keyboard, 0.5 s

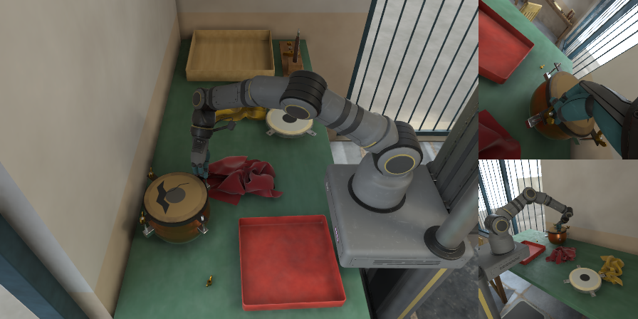R -112 792 692, 0 100 0, -29 0 -96, 0, tips 28 51 94, 16 40 103, 4 28 95. Base. Camera 945, 0 73 69, 100 0 0

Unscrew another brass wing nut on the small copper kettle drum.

> thumb -4 -11 17 index 0 7 8 middle 0 1 1
